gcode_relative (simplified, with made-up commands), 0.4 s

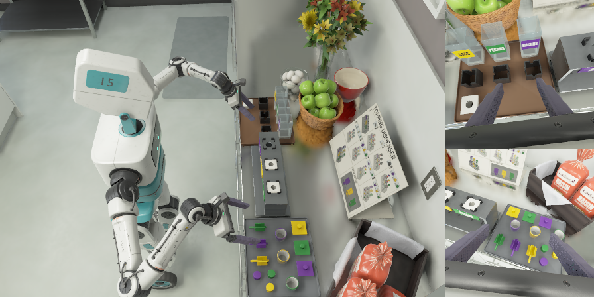R 496 -329 1145, 71 14 -69, 20 -98 0, 128. L 546 302 1042, 57 0 -82, -1 -100 0, 70. Base. Camera 435 -870 2283, -2 61 -79, 100 -2 -4

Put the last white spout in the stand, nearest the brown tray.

T2 G91 G1 X-10.3 Y80.6 Z-15.6
